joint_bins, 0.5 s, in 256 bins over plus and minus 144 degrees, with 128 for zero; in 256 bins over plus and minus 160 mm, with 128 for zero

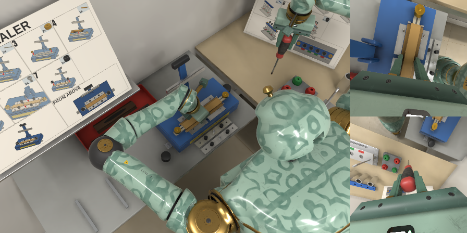R joints 154 61 -115 110 -106 129 -128, 409 -316 285, 0 0 -100, 78 63 0, 29. L joints 105 27 -99 113 -108 65 -15, 437 -16 72, 4 -44 -90, -99 -11 1, 31. Torso joints 266. Base. Camera 1 392 1096, 41 -27 -87, -55 -83 1

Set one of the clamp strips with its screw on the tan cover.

128 128 128 128 128 128 128 1 132 128 128 129 130 131 120 72 128 128 128 128
